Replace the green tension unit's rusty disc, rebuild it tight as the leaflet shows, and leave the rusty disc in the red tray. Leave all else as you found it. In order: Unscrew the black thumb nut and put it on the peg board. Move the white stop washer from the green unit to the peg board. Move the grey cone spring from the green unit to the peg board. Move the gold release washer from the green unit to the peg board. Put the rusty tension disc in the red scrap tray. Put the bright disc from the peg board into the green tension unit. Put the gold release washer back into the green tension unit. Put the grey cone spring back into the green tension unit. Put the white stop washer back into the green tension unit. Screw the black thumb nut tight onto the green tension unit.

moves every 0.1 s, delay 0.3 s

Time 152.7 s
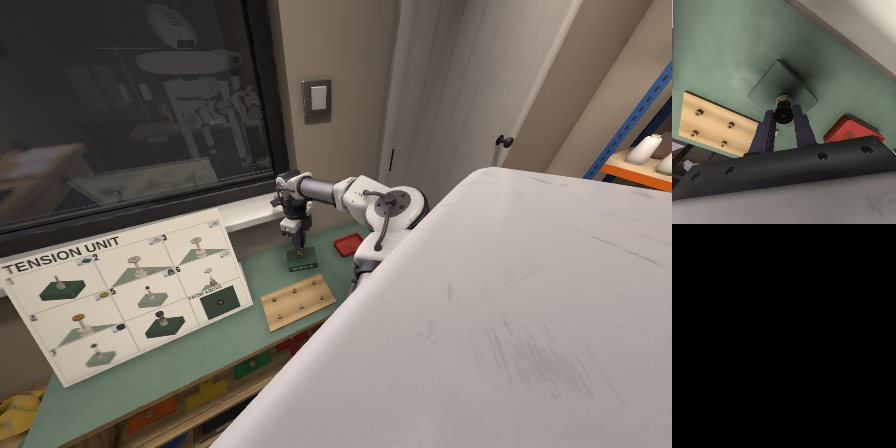C539 R470635387501600500540500592024e526556318

R500499500500501500514
R500499500500501500508
hold
hold
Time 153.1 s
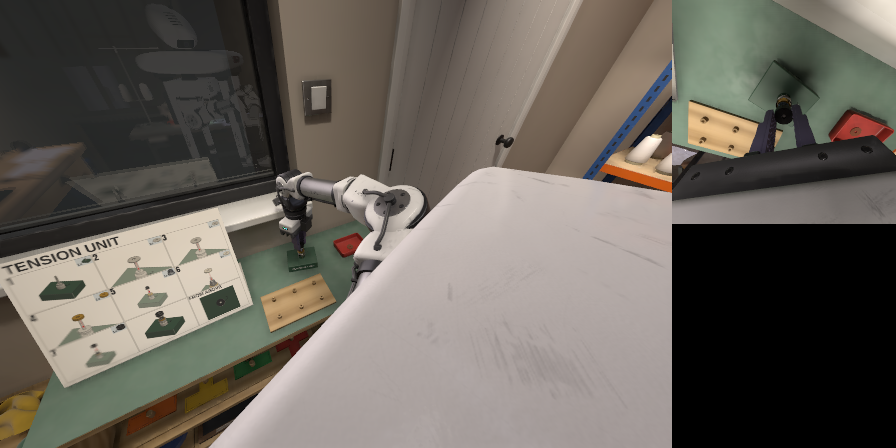C539 R470635386500600500544500590023e526555318

R500500500500497500500
R500501500500479500500
R500501499500460500500
R500500499500452500500
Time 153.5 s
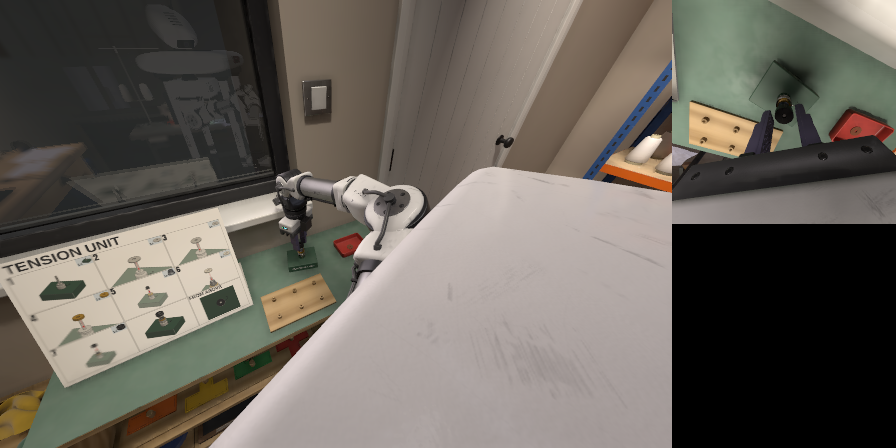C539 R470635387500600500544500590031e526555318

R501500500500450500500
R501500501500450500500
R501501500500450499500
R500500500500450499500
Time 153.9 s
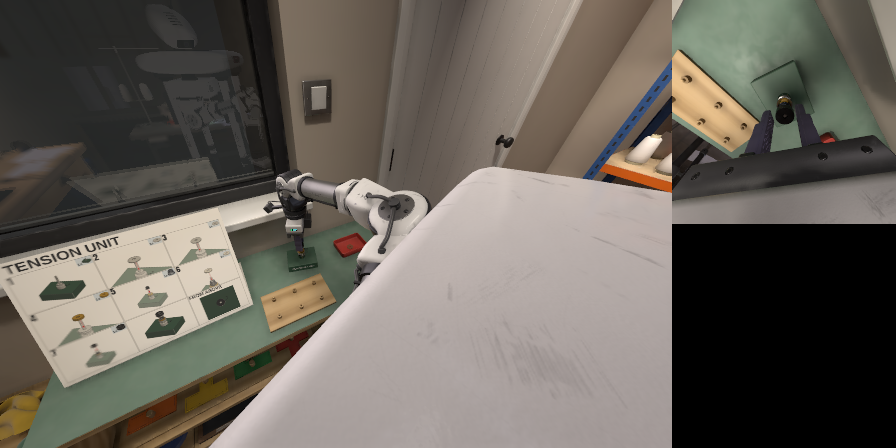C539 R470635386500600500487500599031e528557318

R500500500500450500500
R500500500500450500500
R500500500500454500500
R500500500500471500500
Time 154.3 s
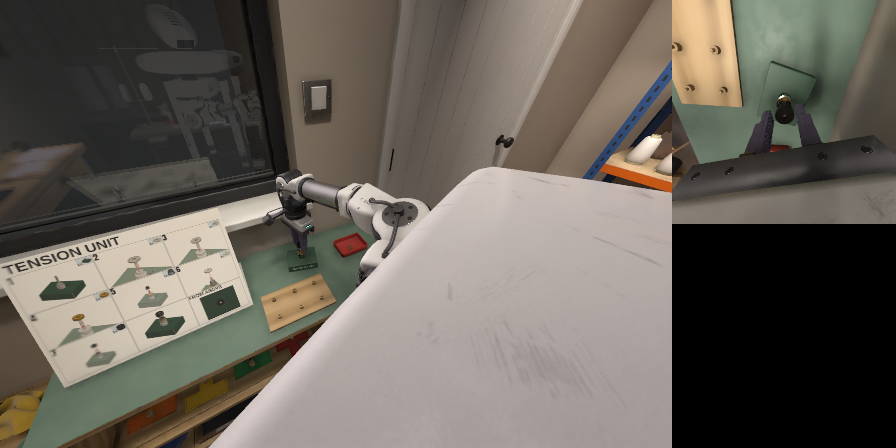C539 R470635386501600500422500563031e529561319

hold
R500500500500498500500
R500500500500500500481
hold
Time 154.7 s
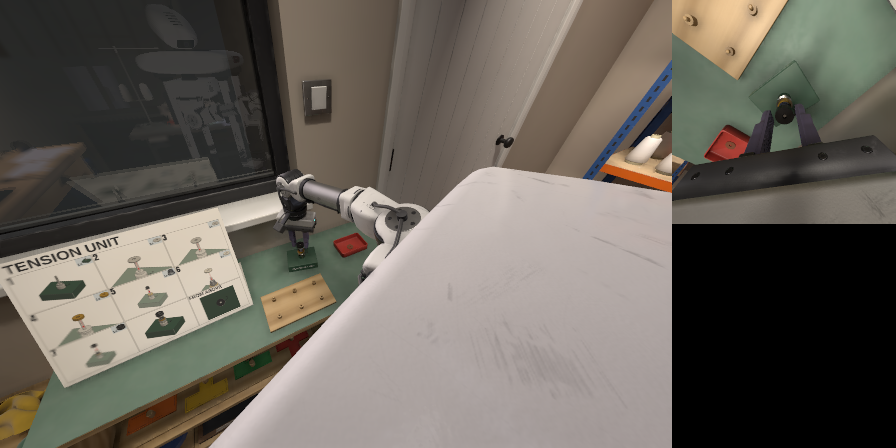C539 R470635386500600500401500514031e530564319

hold
hold
hold
hold
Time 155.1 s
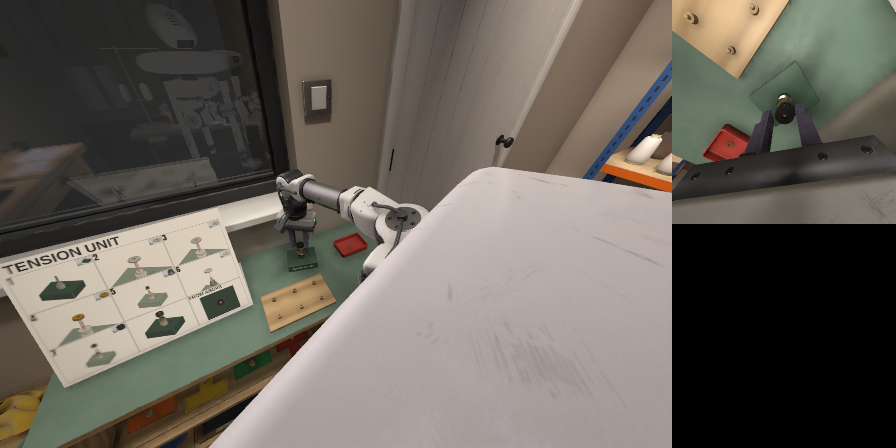C539 R470635386500600500401500514027e530564319

R501500500500504500500
R501500500500521500500
R500500500500541500500e499498500
R500500500500550500500
R500500500500551500500
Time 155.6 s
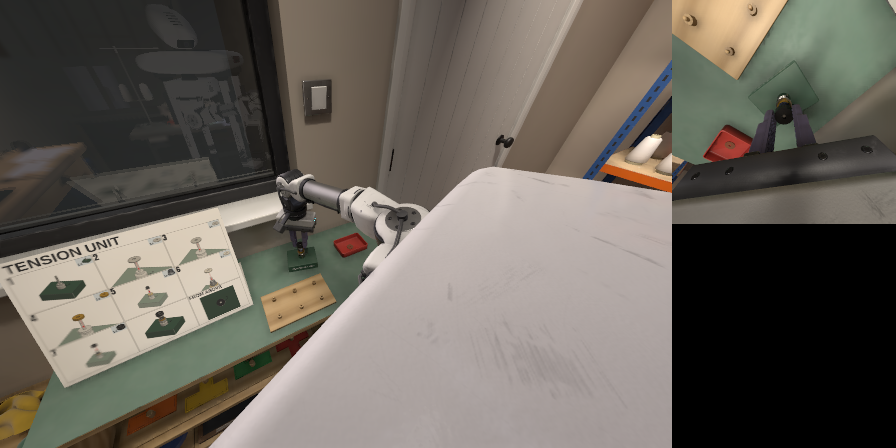C539 R470635386500600500402500519024e530564319

R501500500500552500500
R500500500499552500500
R500500500499551500500
R500500500500552500500
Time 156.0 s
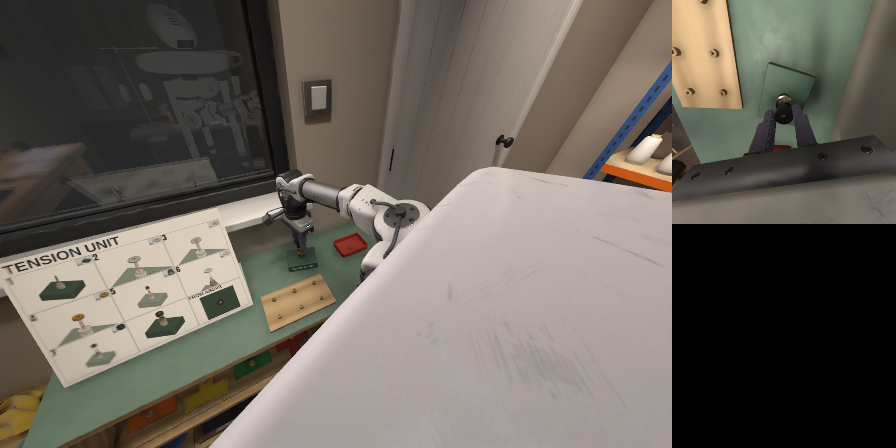C539 R470635386500600501438500579024e529562319

R500500500500551500500
R500500500500548500500
R500500500500531500500
R500500500500512500500
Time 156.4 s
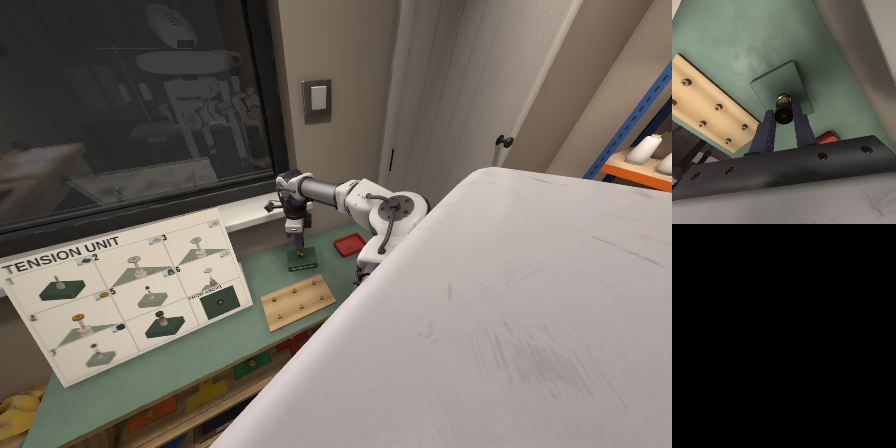C539 R470635386500600500509500600024e527558318

hold
hold
hold
hold
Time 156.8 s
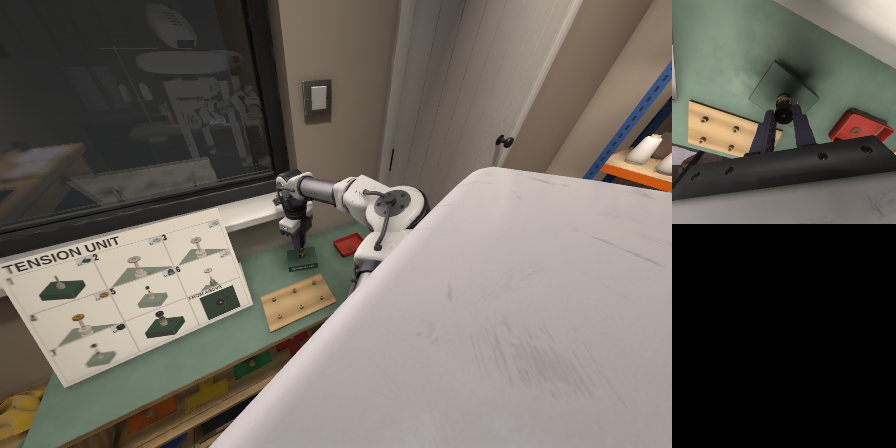C539 R470635386500600500544500590023e526555318

R499500500
R499501500
hold
hold
R499501500500500500515
R499501500500500500508
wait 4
R501500500500488500500
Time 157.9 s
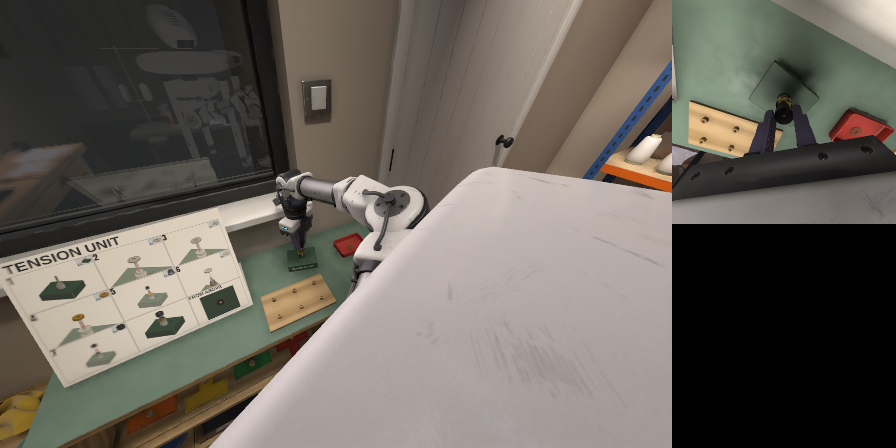C539 R470635387500600500544500590032e526555318

R501500500500466500500
R501500499500451500500
R501500499500447500500
R500500500500446500500
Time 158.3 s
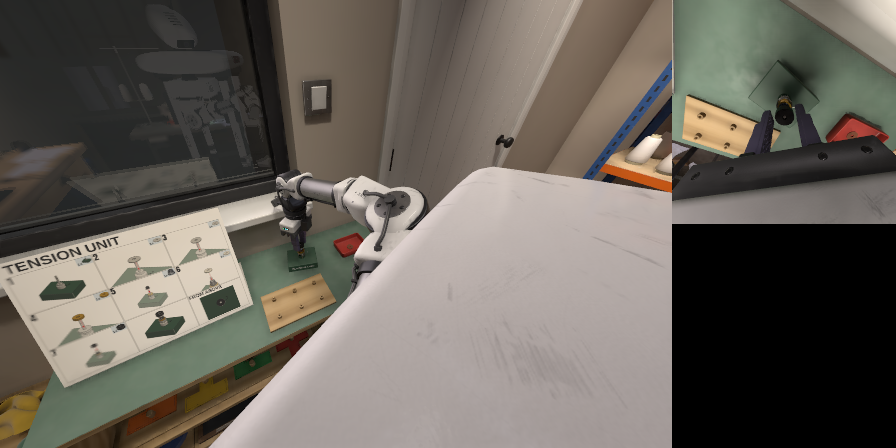C539 R470635386500600500531500595031e526556318

R500500500500446500500
R500499501500446500500
R501500500500445500500
R500500500500458500500
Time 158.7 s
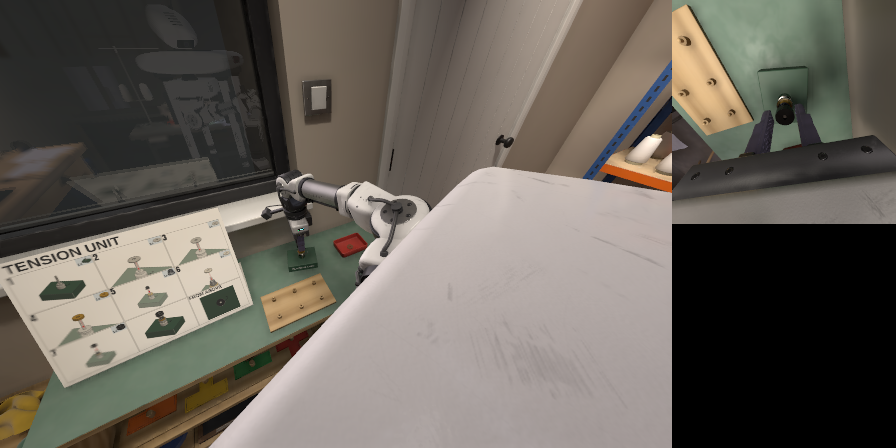C539 R470635386500600500453500588031e528560319

R500500500500480500500
hold
hold
R500500500500500500481
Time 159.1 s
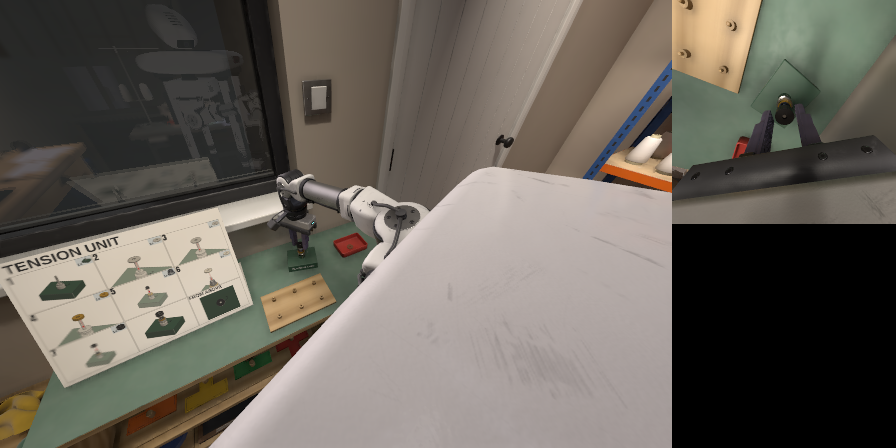C539 R470635386500600500408500539031e530563319

hold
hold
hold
hold
hold
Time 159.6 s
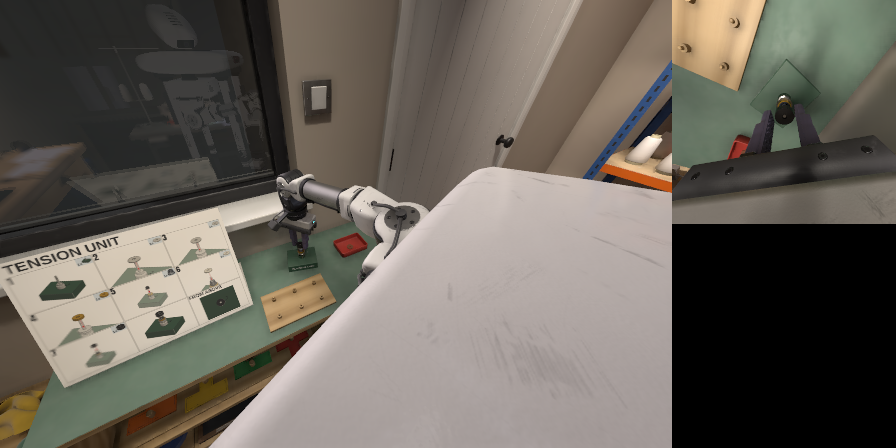C539 R470635386500600500407500538024e530563319

R500500500500512500500
R500500500500534500500
R500500500500550500500
R500500500500556500500e498495500
R500500500500556500500
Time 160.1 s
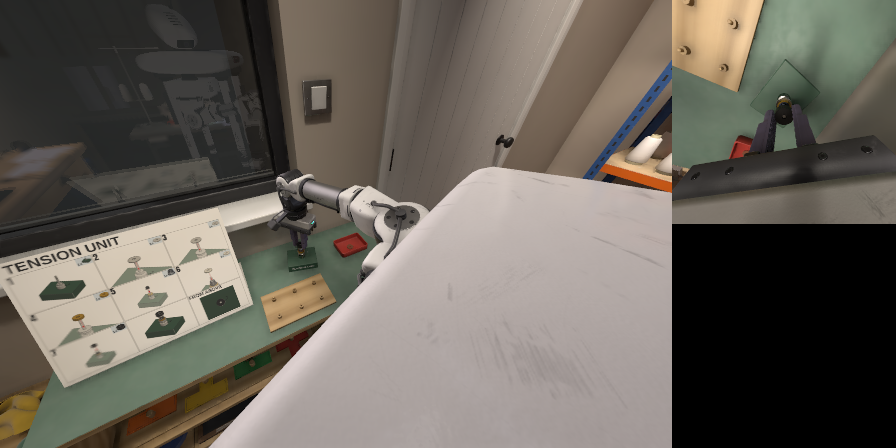C539 R470635386500600500410500543024e530563319

R500500500500555500500
R500500500500556500500
R500500500500556500500
R500500500500544500500
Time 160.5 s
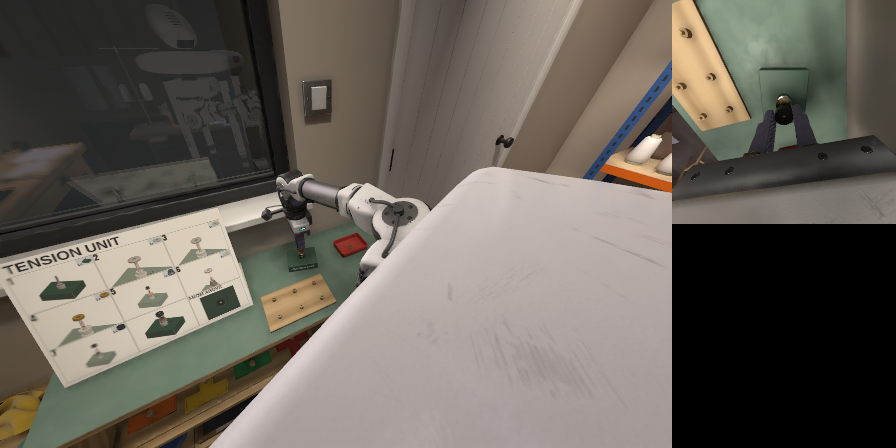C539 R470635386500600500465500594025e529560319

R500500499499522500500
hold
hold
R500500499500501500514
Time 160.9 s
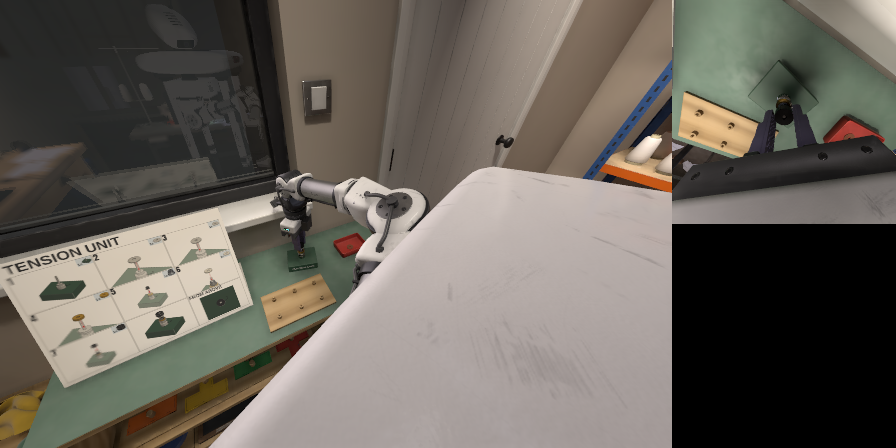C539 R470635387500600501539499592024e527556318

R500500500500501500508
hold
hold
hold
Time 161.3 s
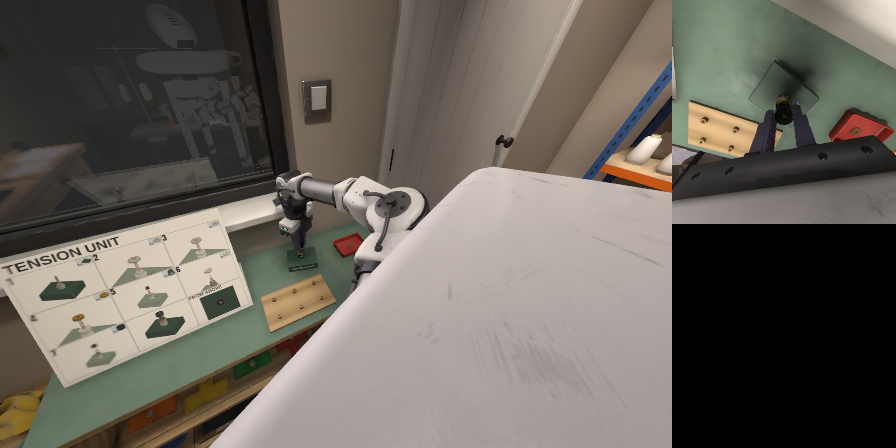C539 R470635386500600500544500590023e527556318

hold
R500500500500496500500
R500500500500477500500
R500500500500457500500
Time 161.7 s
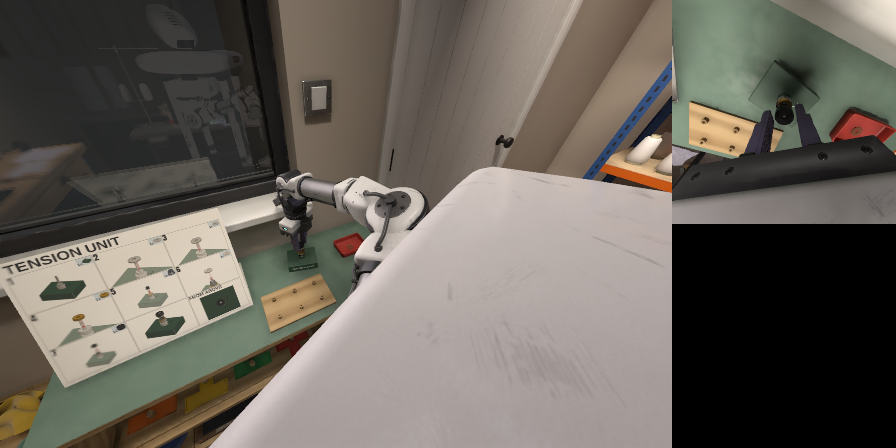C539 R470635386500600500544500590031e526556318

R500500499500448500500
R500500500500446500500
R501500500500445500500
R501500500500445500500
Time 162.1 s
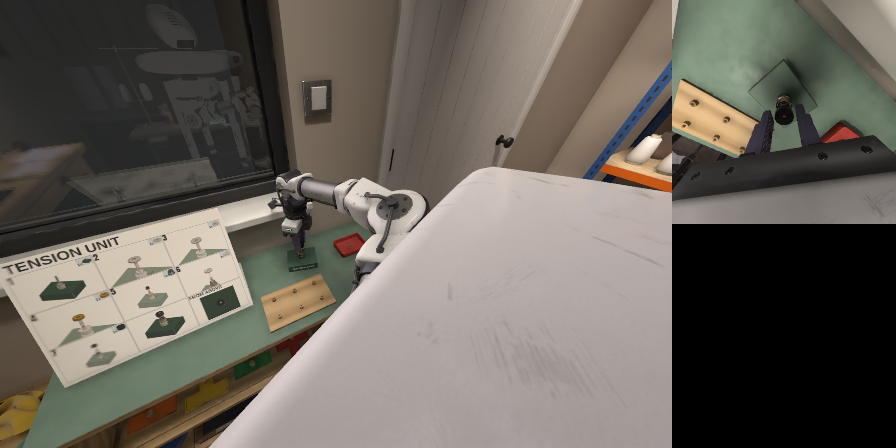C539 R470635386500600500512500599031e527558318

R500501500500446500500
R500500500500450500500
R500500500500469500500
R500500500500489500500
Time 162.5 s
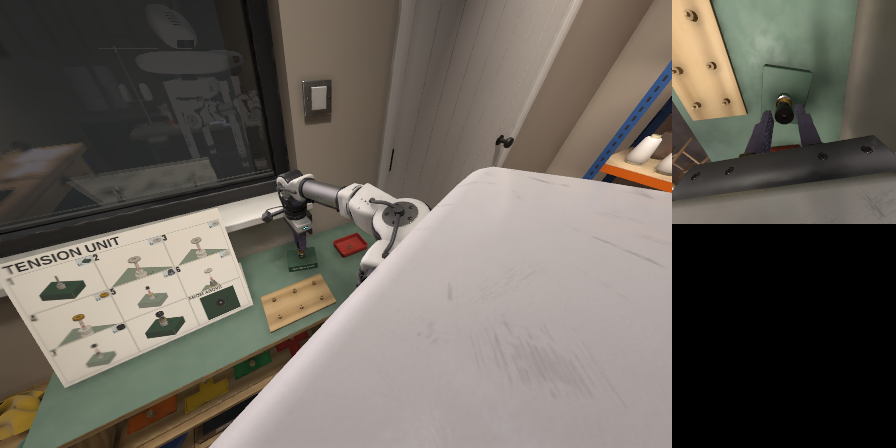C539 R470635386500600500436500577031e529561319

hold
R500500500500500500481
hold
hold
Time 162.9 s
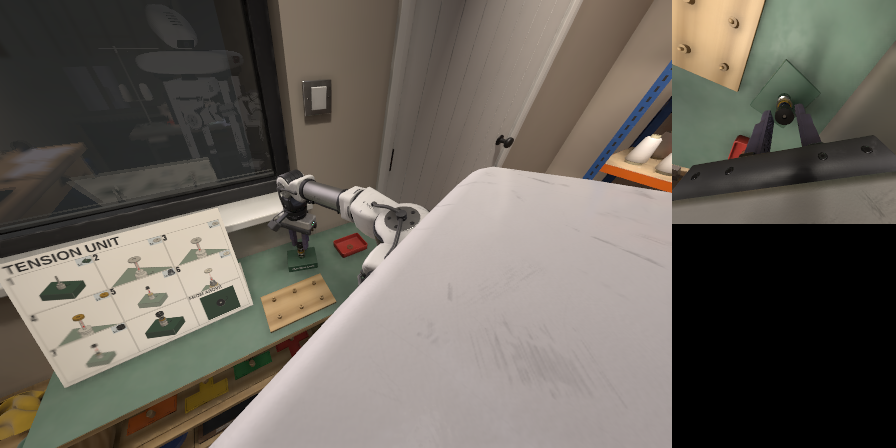C539 R470635386500600500408500538031e530564319

hold
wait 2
R500500500500504500500
R500500500500523500500
R500500500500543500500
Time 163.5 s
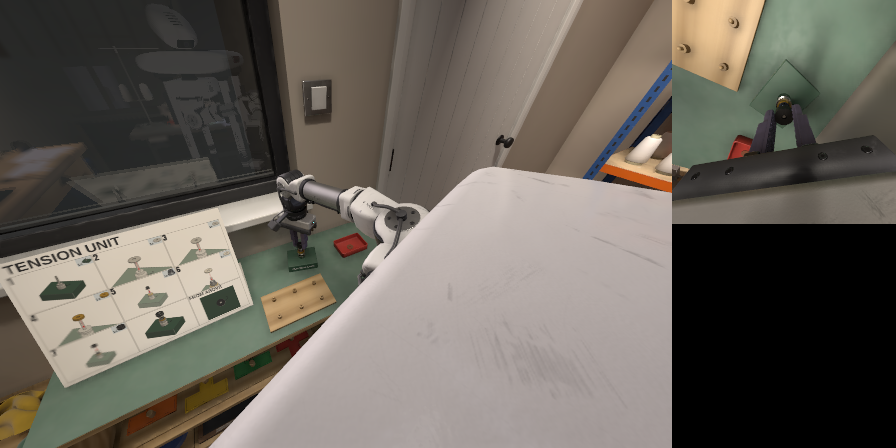C539 R470635386500600500408500538023e530564319

R500500500500554500500
R500500500500556500500
R500500500500555500500
R500500500500556500500e497494500
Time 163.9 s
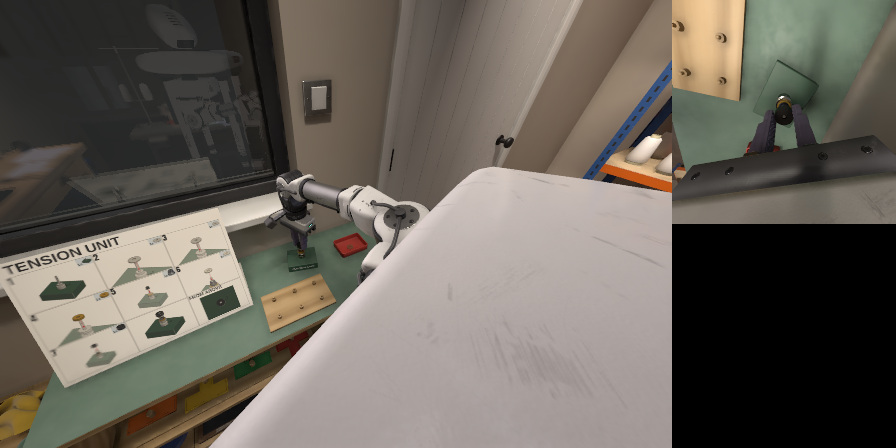C539 R470635386500600500424500565024e529562319

R500500500499556500500
R500500500499552500500
R500500500500533500500
R500499500500512500500
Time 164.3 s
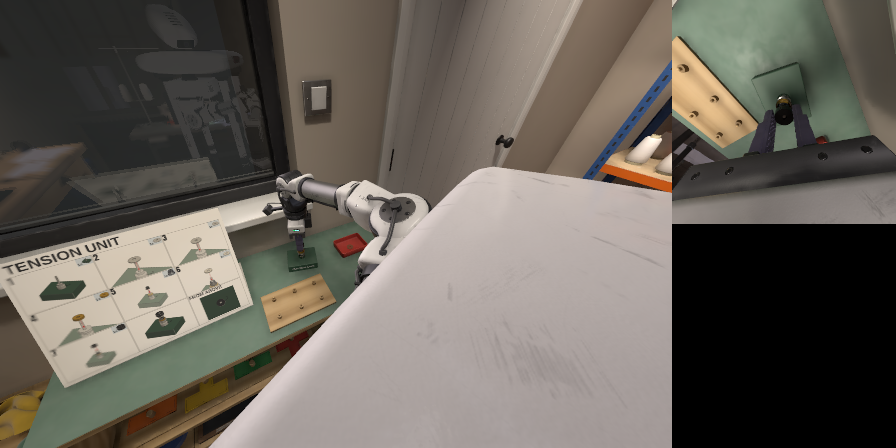C539 R470635386500600500496500600024e528559318

hold
R500499499500501500500
hold
hold
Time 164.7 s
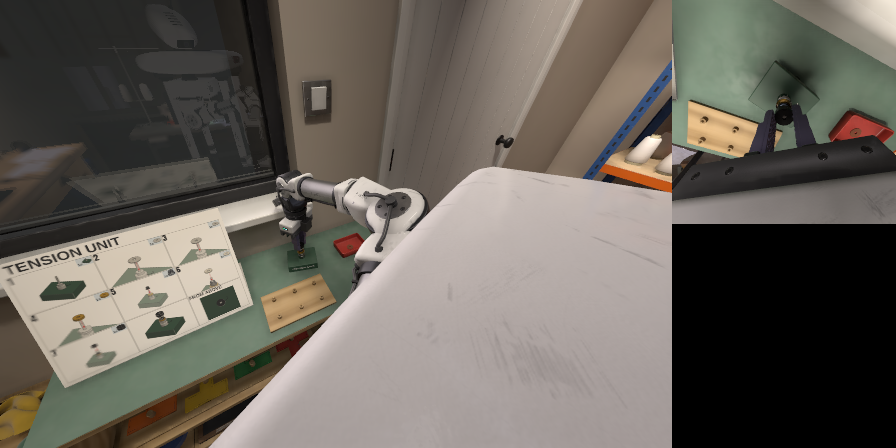C539 R470635387500600500543500590023e527557318

R500499499500501500514
R500499499500501500508
hold
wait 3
R500501501500496500500
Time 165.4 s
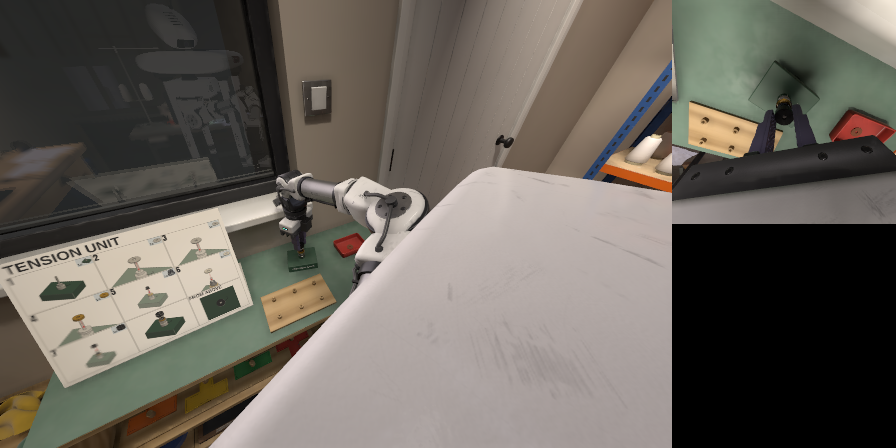C539 R470635386500600500544500590031e527556318

R500501500500479500500
R500500500500460500500
R501500500500452500500
R501500500500450500500
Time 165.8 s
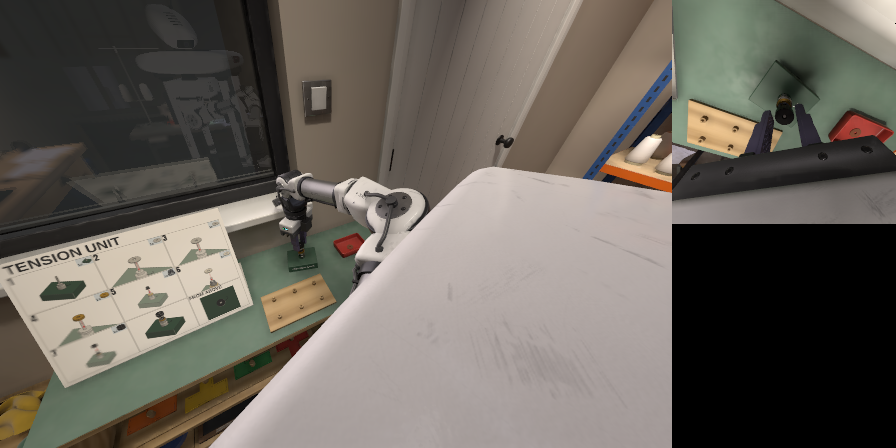C539 R470635386500600500538500592031e527556318

R500500500500450500500
R500500500500450500500
R500500500500450500500
R500500500500450500500
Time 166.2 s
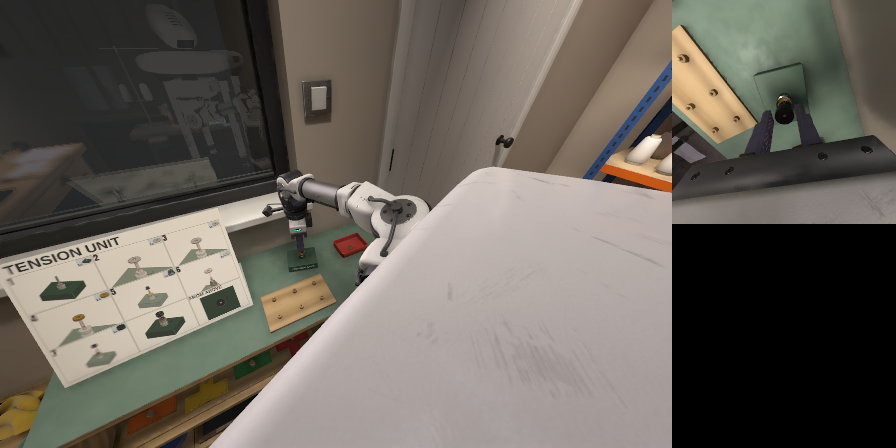C539 R470635386500600500468500595031e528560318

R500500500500450500500
R500501500500453500500
R500500501500471500500
R500500500500490500500
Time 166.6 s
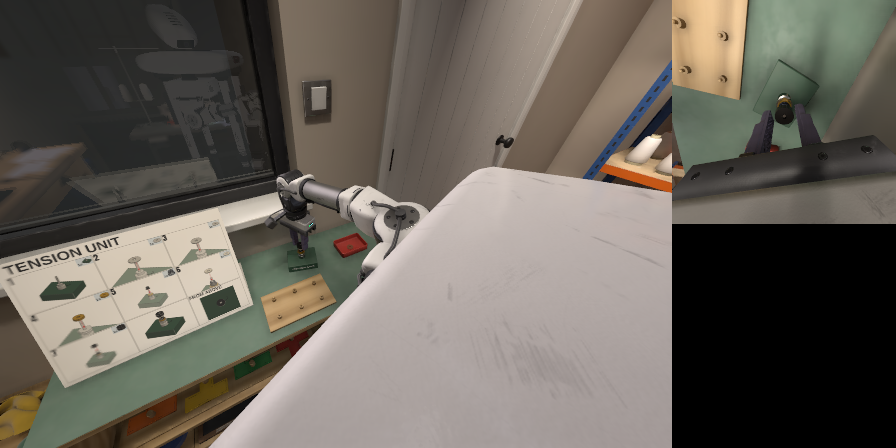C539 R470635386500600500412500547031e529563319

hold
R500500500500500500481
hold
hold
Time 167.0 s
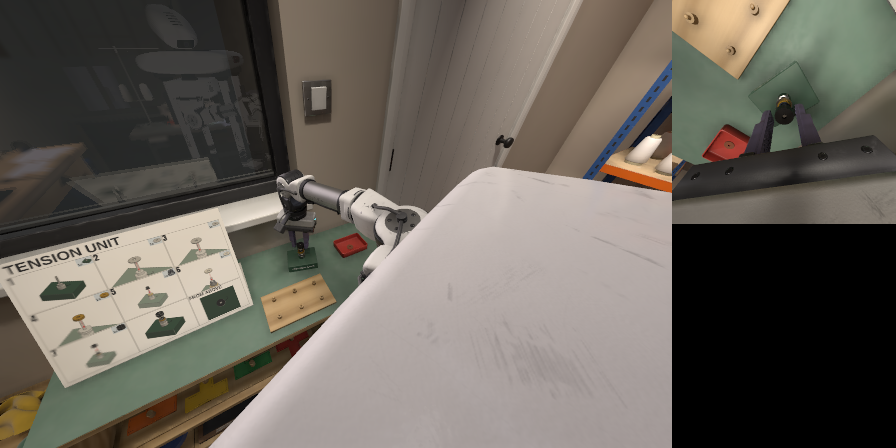C539 R470635386500600500401500513031e530565319

hold
hold
hold
R500500500500504500500
R500500500500521500500
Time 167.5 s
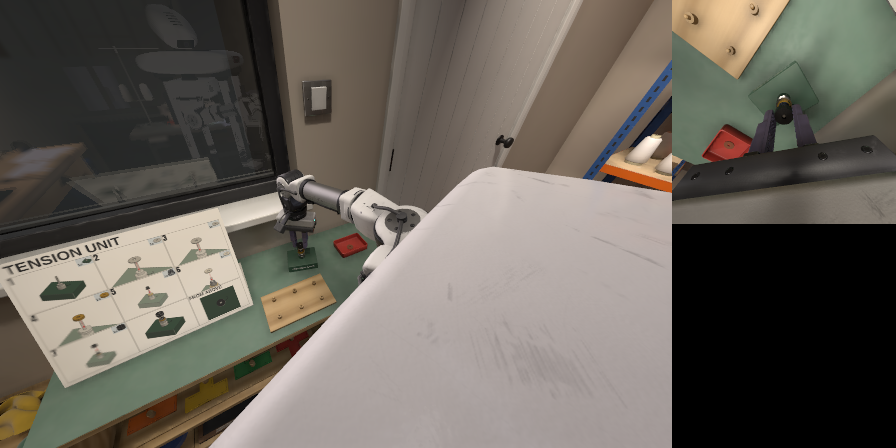C539 R470635386500600500401500514024e530565319

R500500500500540500500
R500500499500550500500
R500500500500551500500
R500500500500552500500
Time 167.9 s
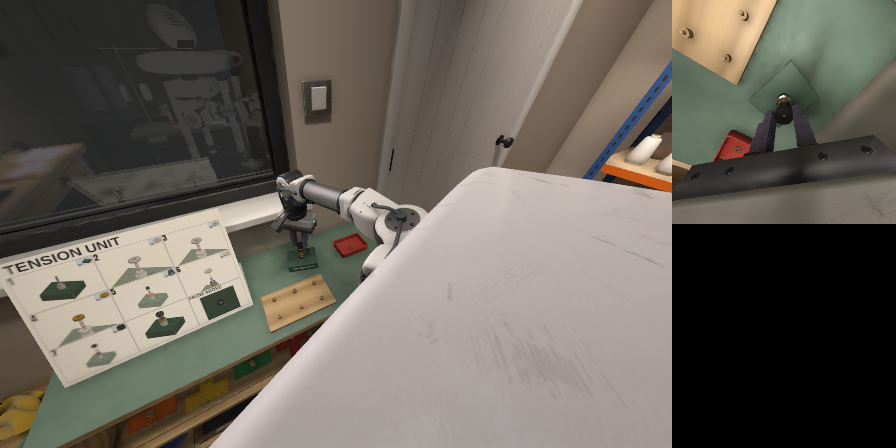C539 R470635386500600500406500534024e530564319

R500500500500552499500e497495500
R500500500500551499500
R500500500500552500500
R500500500500551500500
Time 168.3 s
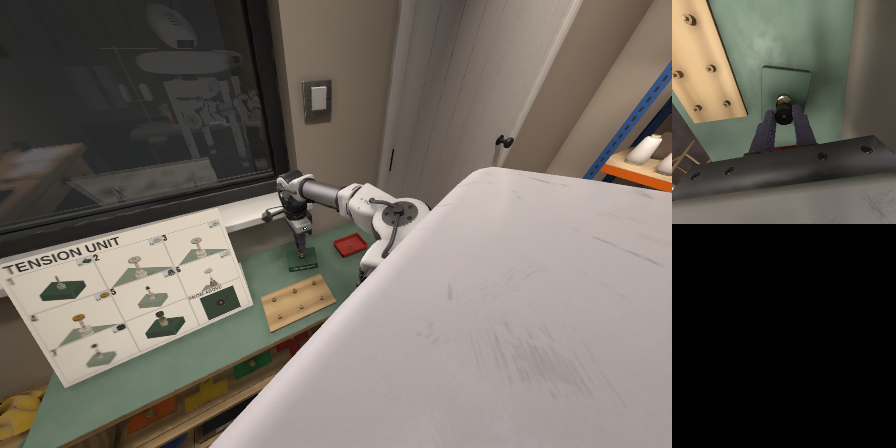C539 R470635386500600500454500589024e529561319

R501500500500548500500
R500500499500531500500
hold
R500500500500502500500
